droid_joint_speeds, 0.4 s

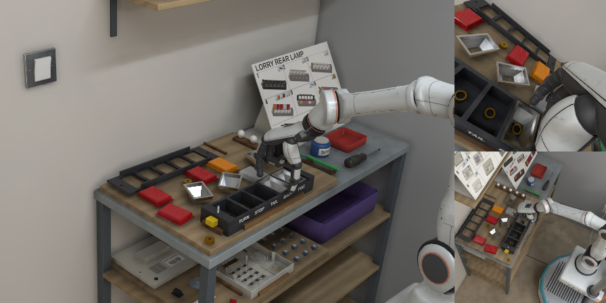R joints 6 -2 118 7 33 -31, 604 -10 78, 1 1 -100, 100 8 1, 59, tips 22 11 177, 22 122 178, 9 62 104, -14 59 90, -31 57 81. Torso joints 384. Camera -462 1258 969, 63 -63 -45, -68 -73 7

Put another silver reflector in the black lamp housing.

[0.00, -0.01, -0.02, -0.02, 0.04, 0.00, 0.56, 0.000, 0.000, 0.000, 0.000, 0.000, 0.000, 0.000, 0.000, 0.003, 0.001, -0.003, 0.004, 0.001, -0.003, 0.005, 0.000]
